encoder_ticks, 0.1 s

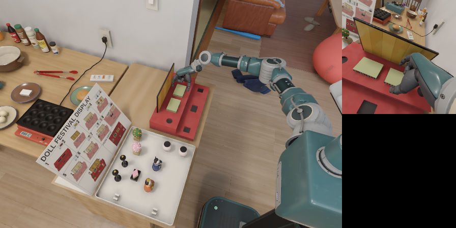R joints 41 72 -53 61 118 -44 -26, 550 -506 121, 1 34 -94, 100 -2 1, 51, tips 15 1 125, 15 91 126, 6 43 71, -10 40 62, -22 40 56. Torso joints 718. Base. Camera 379 319 1004, 15 -57 -81, -95 -31 5
2509,2863,1447,2742,3386,1544,1755,51,15,1,125,15,91,126,6,43,71,-10,40,62,-22,40,56,718,0,0,2048

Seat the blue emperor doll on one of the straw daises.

2475,2936,1431,2916,3354,1641,1913,50,15,3,125,15,91,126,6,44,74,-10,40,63,-22,40,58,718,0,0,2048
